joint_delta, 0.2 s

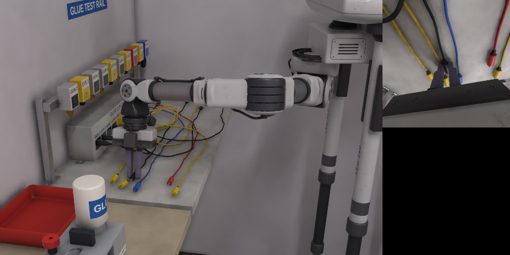R joints -64 102 96 100 -90 -88 -114, 750 171 18, 4 22 -98, -98 20 0, 12. Torso joints 573. Base. Camera 588 1285 573, 1 -93 -36, -100 0 -1

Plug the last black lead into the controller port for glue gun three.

R499504494501495494501488 B500500500
